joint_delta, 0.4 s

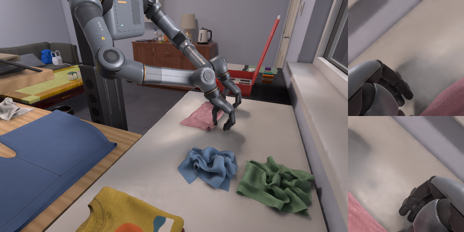R joints 31 28 -50 77 18 -56 49, 627 -125 785, -9 -1 -100, 99 7 -9, 25, tips 17 26 124, 25 68 125, 6 68 125, -14 68 121. L joints 36 26 -58 74 20 -55 56, 630 82 785, -10 -1 -100, -99 6 10, 26, tips 16 -26 124, 25 -68 125, 6 -68 125, -14 -68 121. Torso joints 723. Base. Camera 718 -858 1199, -35 81 -47, 92 39 0

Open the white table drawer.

R491512510533471503514503t500498500i500502500m500502500r500502500 L498520500534475503523503t500502500i500499500m500498500r500498500 B500500500
